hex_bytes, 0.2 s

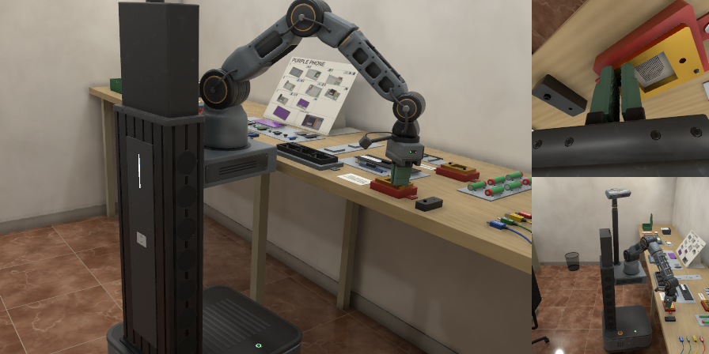R 359 380 1262, 0 100 0, -19 0 98, 7. Base. Camera 422, 1 29 96, 100 -4 0

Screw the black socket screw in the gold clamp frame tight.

8008008007FB7FFD45FFF800800800
